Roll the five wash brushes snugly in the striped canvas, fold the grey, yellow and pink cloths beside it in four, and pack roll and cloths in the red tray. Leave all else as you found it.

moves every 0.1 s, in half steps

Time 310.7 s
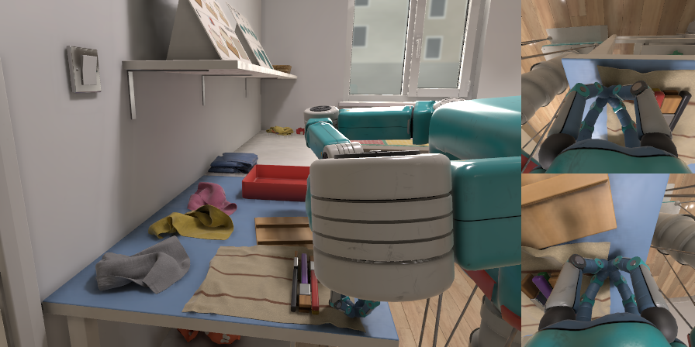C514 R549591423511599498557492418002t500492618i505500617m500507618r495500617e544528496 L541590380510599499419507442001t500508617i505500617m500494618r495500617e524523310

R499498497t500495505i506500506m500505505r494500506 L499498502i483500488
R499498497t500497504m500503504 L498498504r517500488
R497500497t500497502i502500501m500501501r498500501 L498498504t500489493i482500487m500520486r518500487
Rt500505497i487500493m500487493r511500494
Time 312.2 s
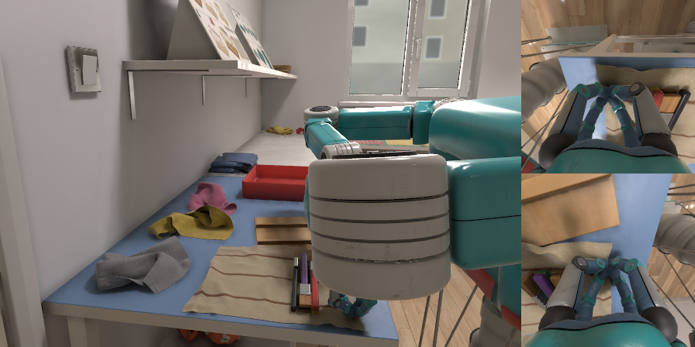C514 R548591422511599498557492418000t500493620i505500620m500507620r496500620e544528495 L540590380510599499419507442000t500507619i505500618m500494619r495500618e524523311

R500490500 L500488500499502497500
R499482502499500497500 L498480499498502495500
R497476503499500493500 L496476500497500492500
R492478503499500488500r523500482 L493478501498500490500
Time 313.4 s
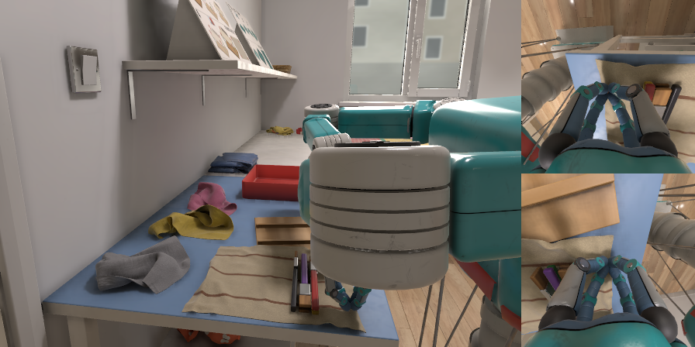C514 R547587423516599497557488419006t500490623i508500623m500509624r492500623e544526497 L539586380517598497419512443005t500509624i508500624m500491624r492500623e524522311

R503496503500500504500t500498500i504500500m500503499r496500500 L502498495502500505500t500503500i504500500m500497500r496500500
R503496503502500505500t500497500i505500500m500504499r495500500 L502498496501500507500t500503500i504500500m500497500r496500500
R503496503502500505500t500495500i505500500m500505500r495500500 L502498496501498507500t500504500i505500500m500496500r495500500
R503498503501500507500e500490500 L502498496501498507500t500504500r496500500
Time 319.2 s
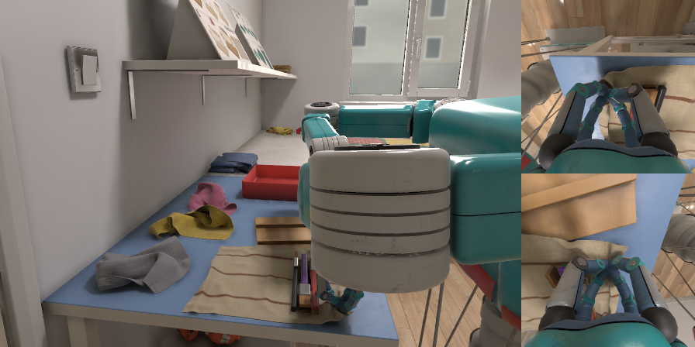C514 R542588423513599498557491418000t500494619i505500618m500506619r494500619e544525496 L534587381512599497419508442000t500501616i508500620m500492620r492500620e524522311

Rt500497504i504500505 Lm500523483
Rr492500504 L503498499i476500482
Rt500502501i499500502
Rt500504500i496500501
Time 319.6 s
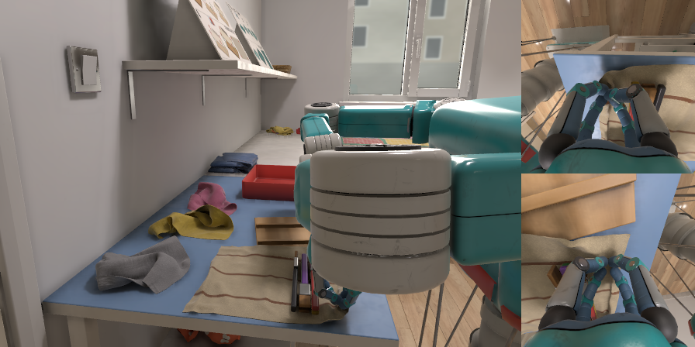C514 R542587423515599497557489419009t500491623i509500623m500513623r487500623e544525497 L534586381515599497419511442000t500501616i508500620m500492620r492500620e524522311

Rt500505500
Rt500505500i494500500
Rt500504498i493500496m500495498r505500498
Rt500504497i492500496m500494498r506500498
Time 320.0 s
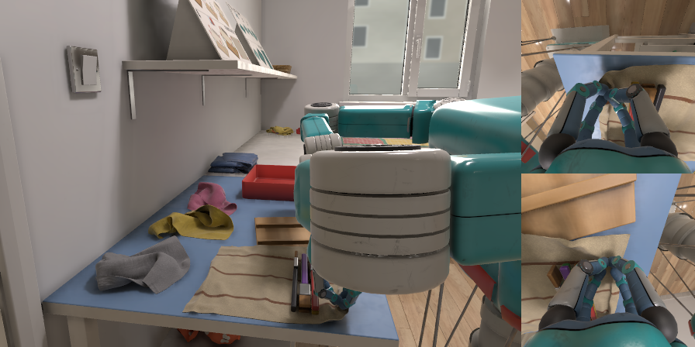C514 R542587423515599497557489419007t500493624i507500625m500513623r487500623e544525497 L534586381515599497419511442000t500501616i508500620m500492620r492500620e524522311

R504498502501500503500t500503497i495500496
R505498502500500504500t500499499i500500498m500499500r501500500
R508498501500500504500t500495500i505500499m500502502r497500502
R508498501500500504500i505500500r498500502
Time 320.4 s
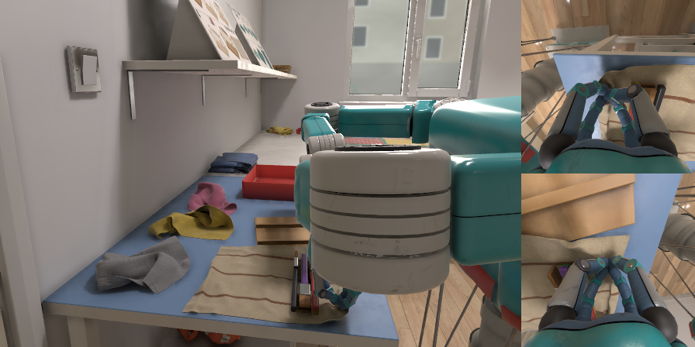C514 R542587424513599498557490419005t500491623i508500623m500510622r490500622e544525497 L534586381515599497419511442000t500501616i508500620m500492620r492500620e524522311

R508496501502500505500t500493500i507500500m500505501r495500501
R507496503502500505500t500497500i504500500m500502500r498500500
R509498504502500505500t500494500i507500500m500506500r494500500
R507498503499500506500t500498500i503500500m500503500r497500500
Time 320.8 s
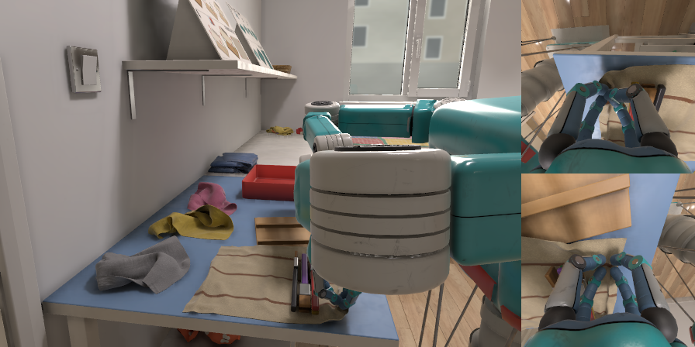C514 R544587424509600499557494418015t500486623i514500623m500514623r486500623e544524497 L534586381515599497419511442000t500501616i508500620m500492620r492500620e524522311

R508498501499500506500t500493500i507500500m500507500r493500500
R508498501500500504500t500498500i503500500m500503500r497500500
R508498501502500505500t500493500i508500500m500507500r492500500
R507498503502500505500t500498500i503500500m500503500r497500500
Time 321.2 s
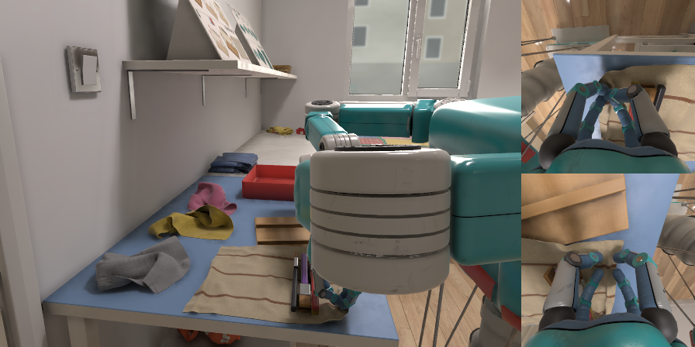C514 R545587425505600499558496418025t500481623i519500623m500519623r481500623e544524498 L534586381515599497419511442000t500501616i508500620m500492620r492500620e524522311

R509498504502500505500t500493500i508500500m500508500r492500500
R507498503500500504500t500498500i503500500m500503500r497500500
R508498501500500504500t500492500i507500500m500508500r493500500
R508498501502500505500
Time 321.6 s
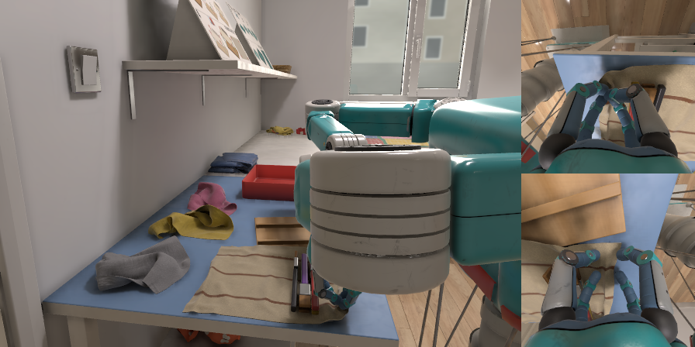C514 R546588426502600499558498418037t500475623i525500623m500525623r475500623e544524498 L534586381515599497419511442000t500501616i508500620m500492620r492500620e524522311

R505500502t500495500
R504506502
R502510501
R501510498i501500500r499500500
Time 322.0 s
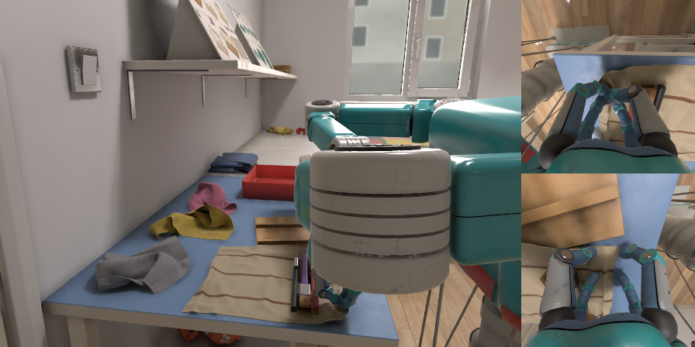C514 R547589426500600500558500418046t500470623i529500623m500530623r471500623e544524498 L534586381515599497419511442000t500501616i508500620m500492620r492500620e524522311

R501510498
R503510499t500502500i499500500m500498500r501500500
R500506500t500504499i494500499m500495499r506500499
R499502497t500511497i484500495m500485495r515500495
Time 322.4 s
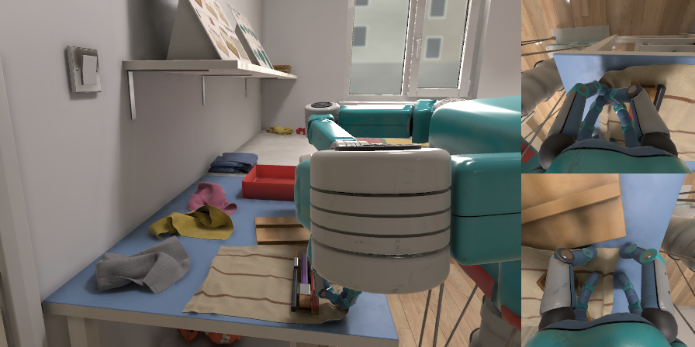C514 R547591426500600500558500418044t500471623i528500623m500528623r472500623e544525498 L534586381515599497419511442000t500501616i508500620m500492620r492500620e524522311

R499502497t500518492i474500488m500475488r526500488
R499502497t500521490i471500484m500471484r529500484
R497500497t500516492i479500488m500479488r521500488
R497498497t500509497i490500496m500488495r512500495
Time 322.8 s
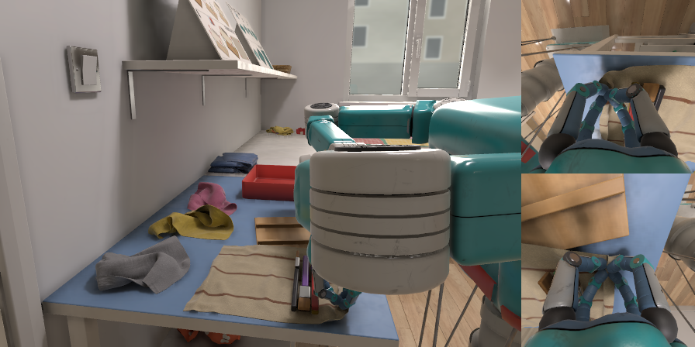C514 R546592425500600500558500419007t500489616i506500614m500509615r491500615e544526497 L534586381515599497419511442000t500501616i508500620m500492620r492500620e524522311

R497496497t500507498m500489496
R497496497t500508497i490500495m500487494r513500494
R497498497t500510495i488500493m500485492r515500491
Rt500511495i487500493m500484491r516500491
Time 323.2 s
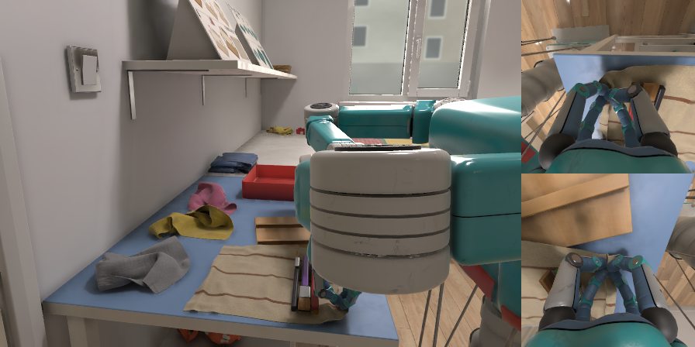C514 R545592424500600500558500418007t500489618i506500616m500509617r491500617e544526496 L534586381515599497419511442000t500501616i508500620m500492620r492500620e524522311

R499498497t500512493i486500491m500483489r517500489
R497498497t500513493i485500490m500482489r518500488
R497500497
R497500497i484500490r519500488
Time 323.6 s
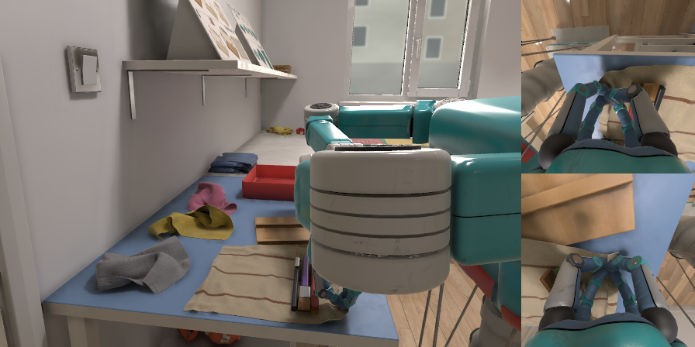C514 R544592424500600500558500419007t500489619i506500616m500509618r491500618e544526496 L534586381515599497419511442000t500501616i508500620m500492620r492500620e524522311

R497500497t500513492m500482488
R497500497t500514492i484500489m500481488r519500487
R496500498m500481487r520500487
R496502498
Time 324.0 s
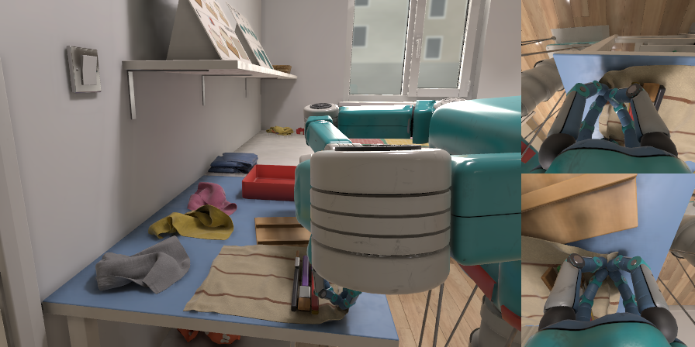C514 R543592423500600500558500419006t500489619i506500617m500509618r492500618e543526495 L534586381515599497419511442000t500501616i508500620m500492620r492500620e524522311

R499502497i483500488r520500486
hold
Rm500480487
hold
R500502500t500515491
hold
hold
Rm500480486
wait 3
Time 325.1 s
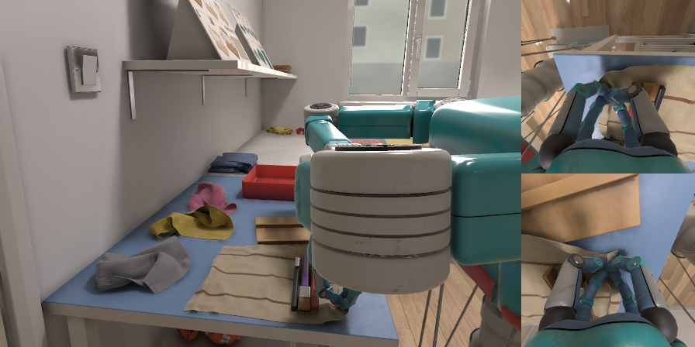C514 R543592423500600500558500419006t500489620i506500617m500509618r492500619e543526495 L534586381515599497419511442000t500501616i508500620m500492620r492500620e524522311

R500494500498502495500
R497486501496502489500
R492480503495500482500r521500486
R490476502495500478500
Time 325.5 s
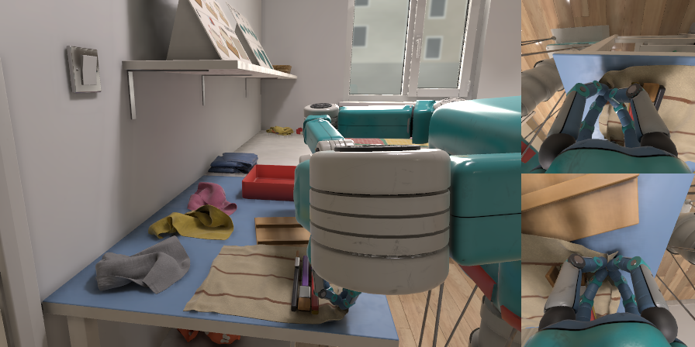C514 R542589423508600498557494418006t500489620i506500617m500509619r492500619e544526496 L534586381515599497419511442000t500501616i508500620m500492620r492500620e524522311

R493484501497500483500
Ri482500487r521500485
hold
hold
